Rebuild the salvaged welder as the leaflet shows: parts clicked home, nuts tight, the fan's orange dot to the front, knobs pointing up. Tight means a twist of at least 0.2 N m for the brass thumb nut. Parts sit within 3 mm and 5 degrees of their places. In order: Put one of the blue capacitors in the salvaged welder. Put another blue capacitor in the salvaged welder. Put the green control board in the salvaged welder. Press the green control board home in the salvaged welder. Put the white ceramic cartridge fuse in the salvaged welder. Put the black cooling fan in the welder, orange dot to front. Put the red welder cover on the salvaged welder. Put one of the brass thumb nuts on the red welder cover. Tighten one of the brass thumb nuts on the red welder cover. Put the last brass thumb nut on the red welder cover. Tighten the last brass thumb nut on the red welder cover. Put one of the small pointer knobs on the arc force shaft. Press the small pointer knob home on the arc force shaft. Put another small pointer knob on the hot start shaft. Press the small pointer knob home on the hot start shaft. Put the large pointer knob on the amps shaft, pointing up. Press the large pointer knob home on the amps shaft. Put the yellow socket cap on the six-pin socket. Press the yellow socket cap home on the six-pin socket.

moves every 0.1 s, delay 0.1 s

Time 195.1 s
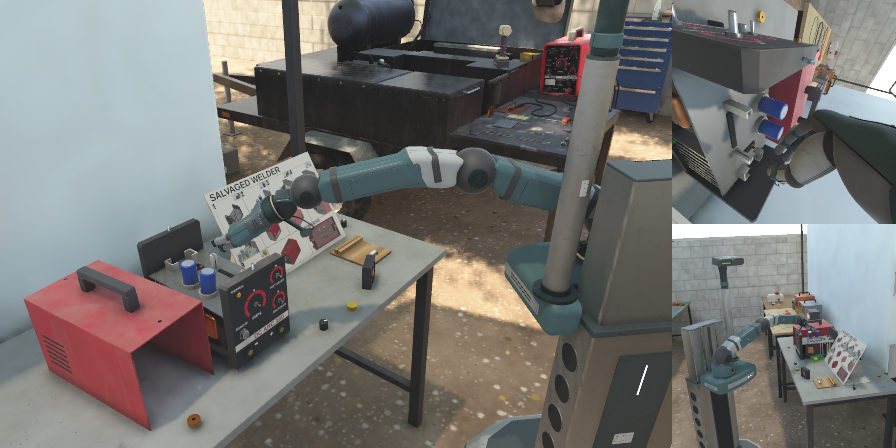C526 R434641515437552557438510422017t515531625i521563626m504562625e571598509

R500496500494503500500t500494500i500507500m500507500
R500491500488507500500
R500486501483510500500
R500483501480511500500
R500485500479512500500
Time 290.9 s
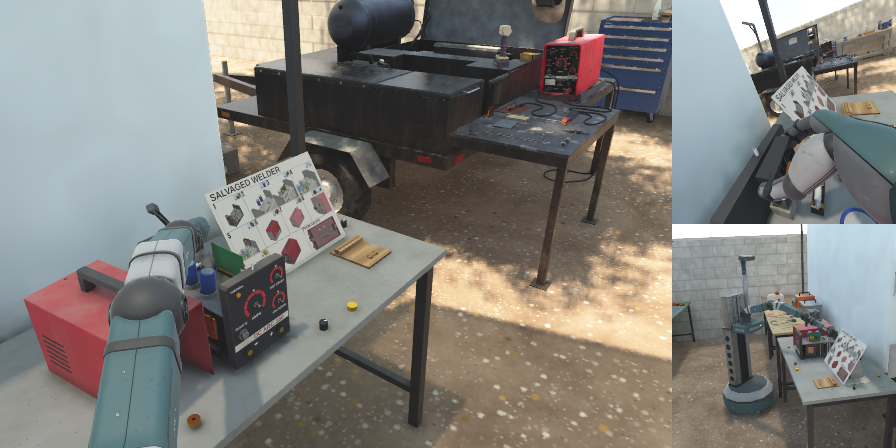C526 R402645528433555551562502579065t516507624i522586625m504587626e436601392

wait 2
R500500501
R500501501
R501501500
R501500499
R501500499
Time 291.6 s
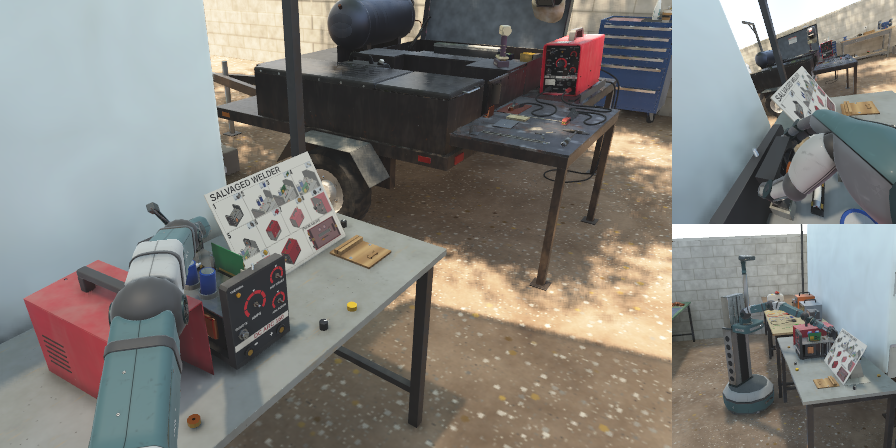C526 R402645528434555551562503578065t516507624i522586625m504587626e436601392

R500502500
Rt501523498i498486499m501492499
R500503500
hold
R500502500
R499501499
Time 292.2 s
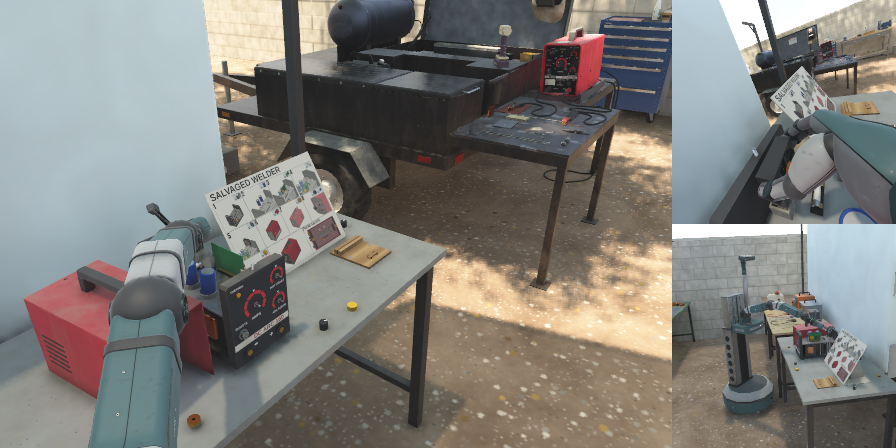C526 R402645528434555551562502579065t515507624i522586625m505587626e436601392

hold
R499500499
R498499500
R497501500
R498502500
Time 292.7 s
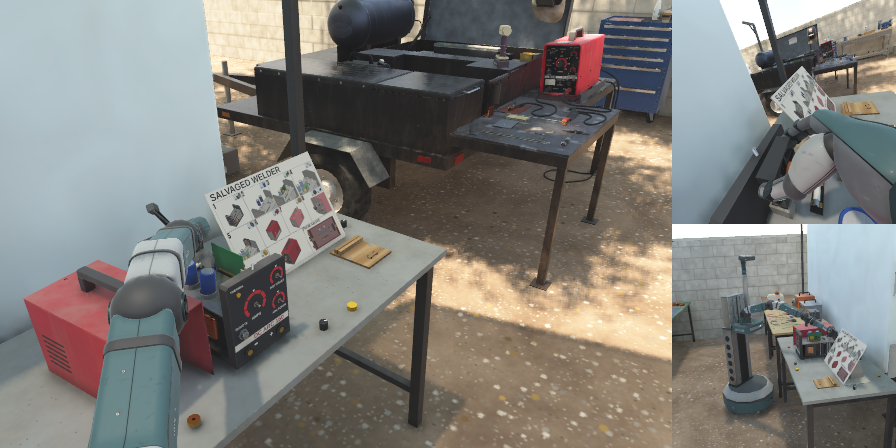C526 R402645528433555551562503579065t515507624i521586625m505587626e436600392

R500501500
R500501499
R500502499
R500502500
R500503500
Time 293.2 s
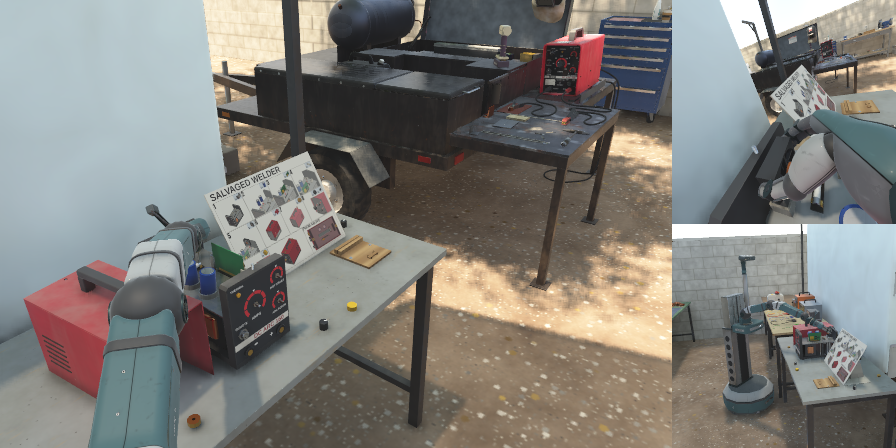C526 R401646527433555550562503579065t515507624i521586625m504587626e436601392

R500503500
R500503500
R500503500t503523498
R499503500
R500503499
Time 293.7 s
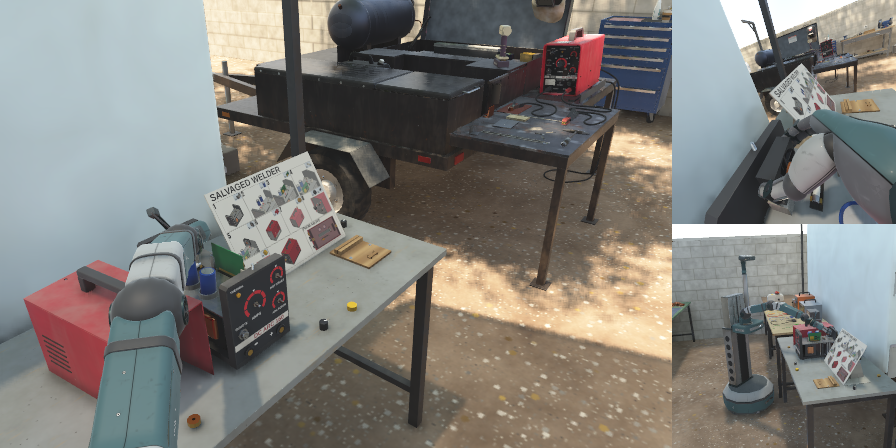C526 R401648528433555550562503579065t515507624i521586625m504587626e436602392

R500503499
R499503500
R499504500
R500503500501500500500
R500502499
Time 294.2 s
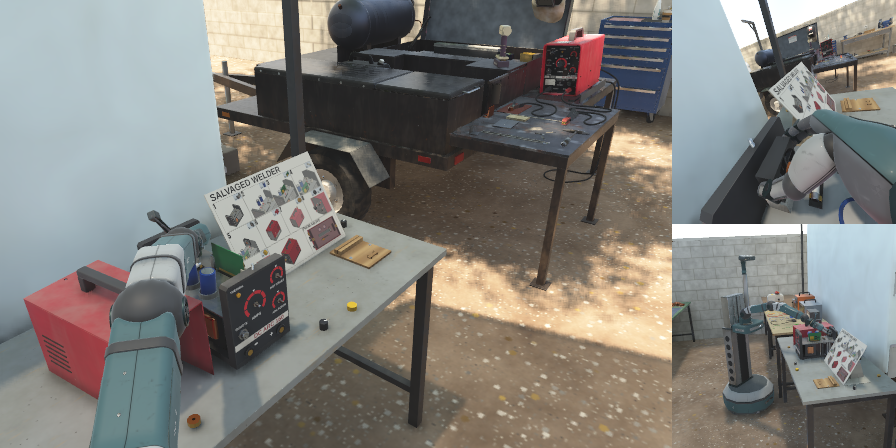C526 R401650528433555550562503579065t516507624i521587625m504587626e436602393

R500503500
R500503500
R500504500
R500504500t500523498
R500505500
